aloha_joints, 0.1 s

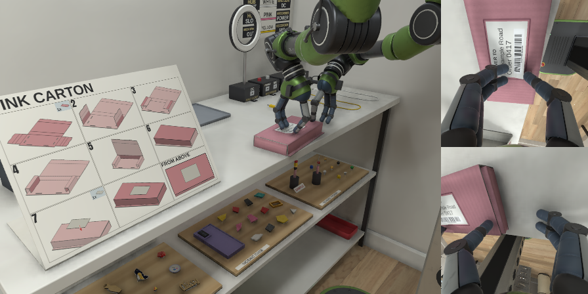R joints 28 -6 82 51 -102 64, 368 -236 36, 2 29 -96, -4 -96 -29, 72, tips 0 -45 145, 12 44 147, -12 44 147. L joints -39 10 73 21 -110 38, 377 -55 58, 10 -2 -99, -99 5 -10, 25, tips 0 24 146, 12 -18 146, -12 -18 146. Torso joints 806. Base. Camera -123 840 429, 60 -69 -40, -76 -65 0
[-0.675, 0.182, 1.267, 0.367, -1.920, 0.661, 0.19, 0.000, 0.024, 0.146, 0.012, -0.018, 0.146, -0.012, -0.018, 0.146, 0.482, -0.113, 1.432, 0.886, -1.776, 1.110, 0.57, 0.000, -0.045, 0.145, 0.012, 0.044, 0.147, -0.012, 0.044, 0.147, 0.806, 0.000, 0.000, 0.000]

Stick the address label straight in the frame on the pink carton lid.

[-0.682, 0.171, 1.278, 0.371, -1.919, 0.669, 0.17, 0.000, 0.020, 0.145, 0.012, -0.018, 0.146, -0.012, -0.017, 0.147, 0.467, -0.116, 1.428, 0.865, -1.744, 1.116, 0.45, 0.000, -0.035, 0.146, 0.012, 0.044, 0.147, -0.012, 0.044, 0.147, 0.806, 0.000, 0.000, 0.000]
